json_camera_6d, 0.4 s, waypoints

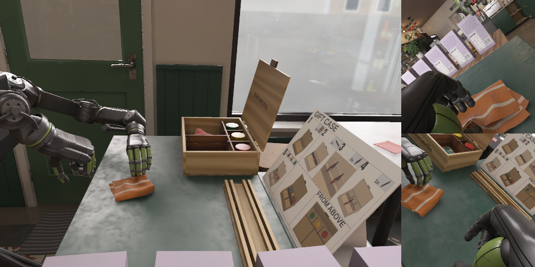R -283 98 685, -13 84 52, 87 -16 47, 19, tips 15 23 124, 15 71 126, 6 44 74, -10 41 66, -22 39 59. L -218 130 993, 10 99 -14, -24 16 96, 29, tips 15 -25 124, 21 -68 126, 4 -68 125, -12 -68 121, -28 -71 109. Base. Camera 1347, 4 -92 -38
{"right": {"position": [-0.283, 0.098, 0.685], "rotation": [-0.475, -0.514, 0.714, 0.870, -0.156, 0.467], "gripper": 0.019, "thumb": [0.015, 0.023, 0.124], "index": [0.015, 0.071, 0.126], "middle": [0.006, 0.044, 0.074], "ring": [-0.010, 0.041, 0.066], "little": [-0.022, 0.039, 0.059]}, "left": {"position": [-0.218, 0.130, 0.993], "rotation": [-0.966, 0.061, -0.251, -0.239, 0.159, 0.958], "gripper": 0.029, "thumb": [0.015, -0.025, 0.124], "index": [0.021, -0.068, 0.126], "middle": [0.004, -0.068, 0.125], "ring": [-0.012, -0.068, 0.121], "little": [-0.028, -0.071, 0.109]}, "base": [0.000, 0.000, 0.000]}

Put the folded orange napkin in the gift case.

{"right": {"position": [-0.283, 0.098, 0.685], "rotation": [-0.475, -0.515, 0.714, 0.870, -0.157, 0.467], "gripper": 0.019, "thumb": [0.015, 0.022, 0.124], "index": [0.015, 0.070, 0.126], "middle": [0.006, 0.044, 0.074], "ring": [-0.010, 0.040, 0.066], "little": [-0.021, 0.039, 0.059]}, "left": {"position": [-0.218, 0.113, 1.005], "rotation": [-0.961, 0.071, -0.267, -0.255, 0.140, 0.957], "gripper": 0.071, "thumb": [0.015, -0.004, 0.124], "index": [0.021, -0.090, 0.126], "middle": [0.004, -0.090, 0.125], "ring": [-0.013, -0.091, 0.122], "little": [-0.028, -0.090, 0.109]}, "base": [0.000, 0.000, 0.000]}
